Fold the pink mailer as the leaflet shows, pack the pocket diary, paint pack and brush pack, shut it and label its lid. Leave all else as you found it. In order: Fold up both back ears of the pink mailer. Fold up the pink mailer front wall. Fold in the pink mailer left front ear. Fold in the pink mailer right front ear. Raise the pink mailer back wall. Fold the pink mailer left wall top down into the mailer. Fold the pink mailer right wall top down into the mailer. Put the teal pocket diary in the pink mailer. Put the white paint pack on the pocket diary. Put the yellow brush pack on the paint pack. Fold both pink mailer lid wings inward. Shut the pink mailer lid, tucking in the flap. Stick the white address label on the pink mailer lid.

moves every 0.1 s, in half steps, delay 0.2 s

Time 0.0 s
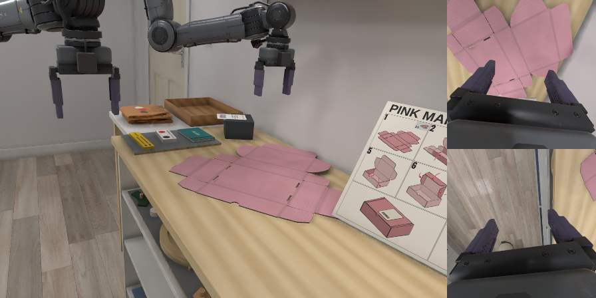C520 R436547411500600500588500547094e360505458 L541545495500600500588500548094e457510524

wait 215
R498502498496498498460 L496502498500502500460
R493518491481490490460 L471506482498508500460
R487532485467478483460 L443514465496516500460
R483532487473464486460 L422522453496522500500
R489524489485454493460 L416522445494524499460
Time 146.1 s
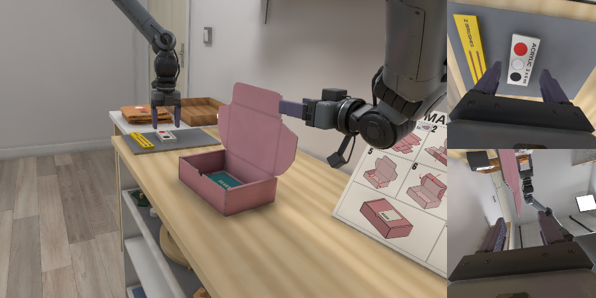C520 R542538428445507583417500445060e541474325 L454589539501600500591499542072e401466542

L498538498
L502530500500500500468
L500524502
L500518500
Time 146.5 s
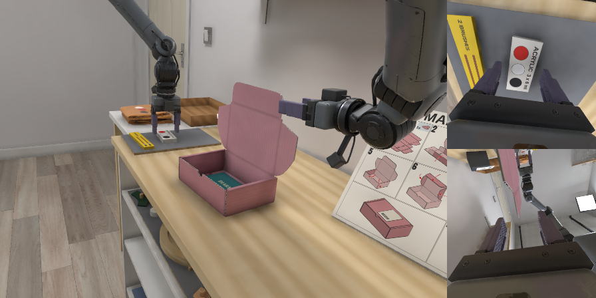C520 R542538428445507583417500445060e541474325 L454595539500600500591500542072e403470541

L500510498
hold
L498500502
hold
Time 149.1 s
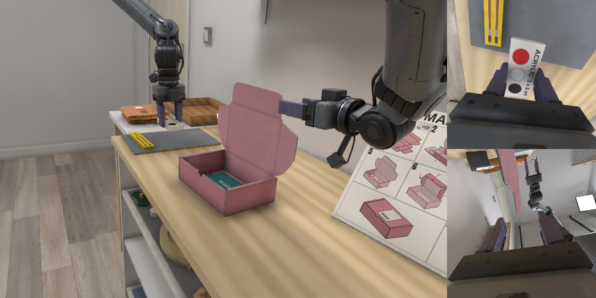C520 R542538428445507583417500445060e541474325 L463578510505600503584494554048e401469541

L544500433
L550502426
L557502419
L557500415
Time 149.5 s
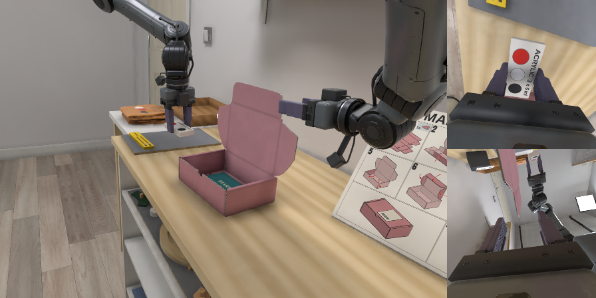C520 R542538428445507583417500445060e541474325 L473578494505600504583493555048e409480535

L557500417
L557500417
L557500415
L557500417
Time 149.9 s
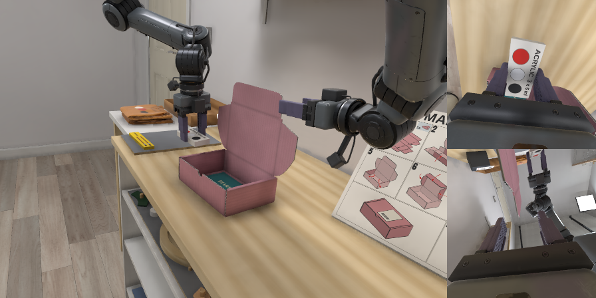C520 R542538428445507583417500445060e541474325 L485578476505600504583493555048e423493524

L555502420
L550502426
L546504434
L539510441
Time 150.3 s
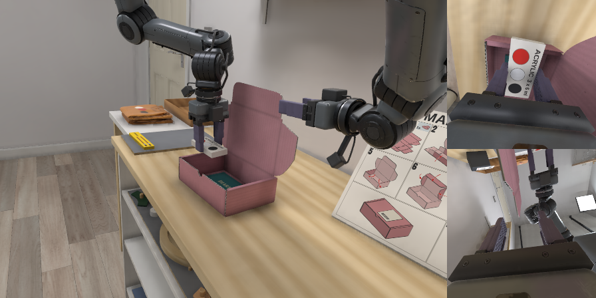C520 R542538428445507583417500445060e541474325 L498578458505600504583494555048e438501508

L532528455
L523546470
L513556487
L506556499
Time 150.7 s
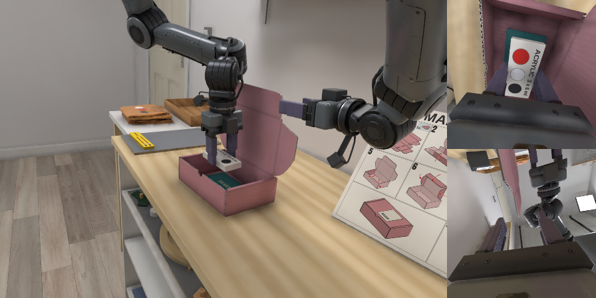C520 R542538428445507583417500445060e541474325 L506583446505600505583494555048e448503497

L502546502
L500536502
L500524500
L500516502500500498514
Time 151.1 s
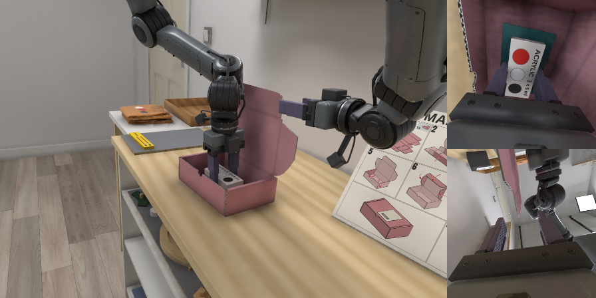C520 R542538428445507583417500445060e541474325 L507594445505600504583494555048e451503497

hold
hold
hold
hold
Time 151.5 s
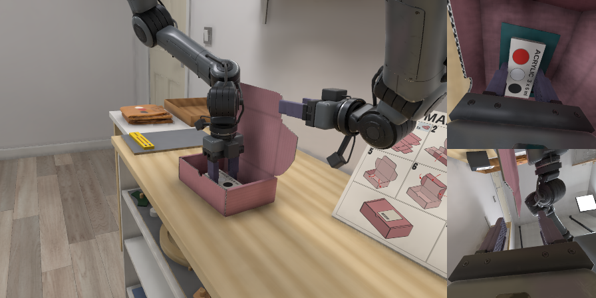C520 R542538428445507583417500445060e541474325 L507597445506600504583493555048e452502497

hold
hold
hold
L500474500e499498506
L498446500e493500507
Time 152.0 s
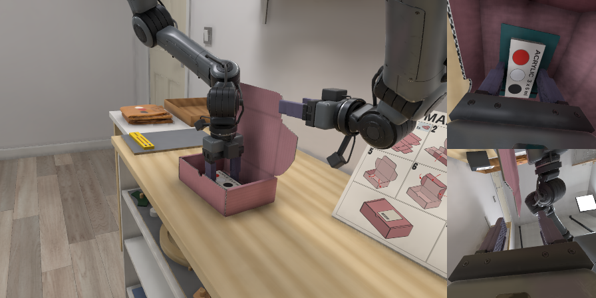C520 R542538428445507583417500445060e541474325 L507597445506600504583493555062e452502497

L498430504
L491428511
L482444529500498502500
L470468548
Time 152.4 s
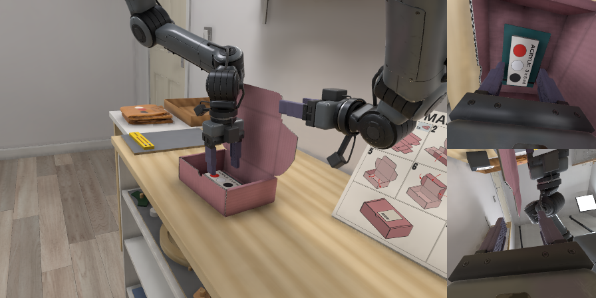C520 R542538428445507583417500445060e541474325 L507585446506600504583493555062e450503498

L454486566500498502500
L445494580498498504500
L441496585
L440496587498498502500
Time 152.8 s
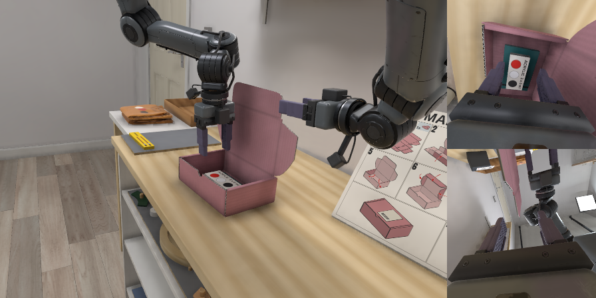C520 R542538428445507583417500445060e541474325 L499579457505600503582494557062e442503504

L441498583
L443500579500498502496
L441504575
L438508571498500502500
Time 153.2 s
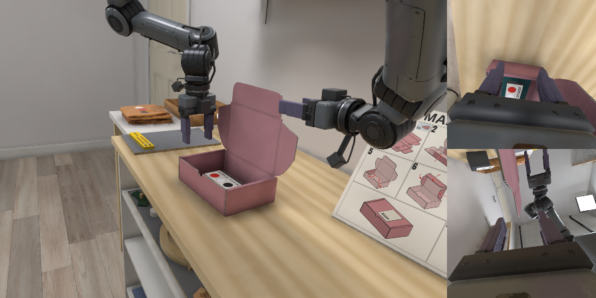C520 R542538428445507583417500445060e541474325 L486578476504600502582496558062e427496519

L438512563498502502500
L441514559
L433518560500504502500
L424520568
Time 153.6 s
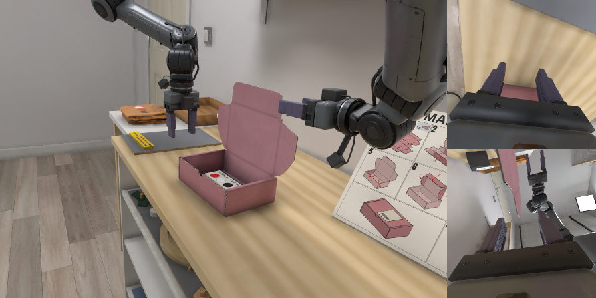C520 R542538428445507583417500445060e541474325 L473580491502600502582497558058e413487530

L422520572498502500500
L424520572498504500500
L424520570500504502500
L426520568500502502500
